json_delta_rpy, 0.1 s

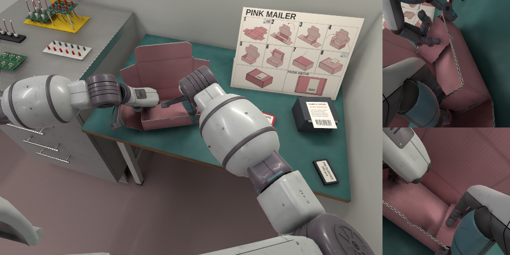R 641 -255 59, -1 -11 -99, 91 40 -5, 33, tips 21 21 153, 22 94 154, 9 54 93. L 648 -74 24, 35 26 -90, -57 82 2, 0, tips 18 -47 152, 25 -63 155, 9 -56 79. Base. Camera 103 -372 740, 56 12 -82, 21 -98 0

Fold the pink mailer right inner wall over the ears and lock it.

{"right": {"position": {"x": 1.9, "y": 0.2, "z": -4.1}, "rotation": {"roll": -2.4, "pitch": -0.9, "yaw": -0.2}, "index": {"index_x": -0.7, "index_y": 0.6, "index_z": 1.0}}, "left": {"position": {"x": 0.4, "y": -0.6, "z": 0.0}, "rotation": {"roll": 0.7, "pitch": 0.7, "yaw": 0.0}}}
